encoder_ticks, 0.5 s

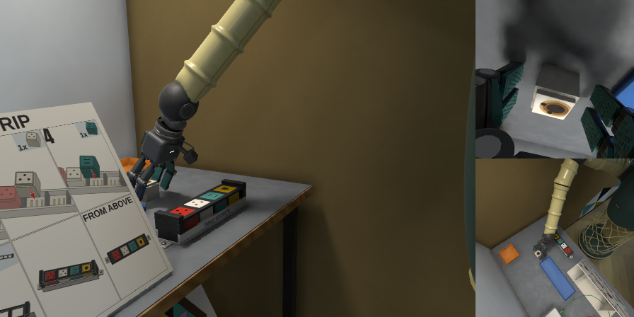R joints 118 -3 29 88 -81 -21 68, 881 89 814, 44 13 -89, -30 95 -1, 80. Torso joints 602. Camera 5 579 1114, 73 -65 -24, -67 -74 -2
3393,2013,2378,3045,1131,1804,2820,80,602

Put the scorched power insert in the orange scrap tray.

3393,2014,2378,3044,1133,1803,2817,27,602
